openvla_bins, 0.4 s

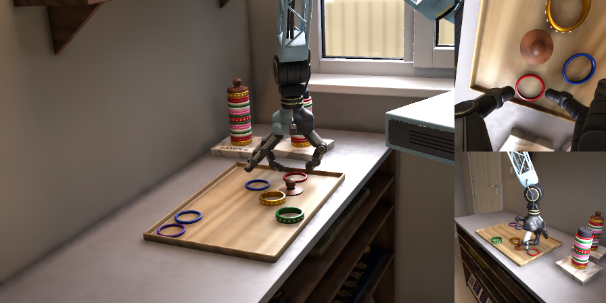R 187 44 1745, 8 94 33, -99 2 16, 57, tips 0 -41 165, 30 125 157, 0 39 167, -30 124 157. Camera 671, -8 -94 -33

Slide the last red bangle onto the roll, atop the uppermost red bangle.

128 141 133 128 127 130 95 128 128 128 128 128 128 128 128 128 128 128 128
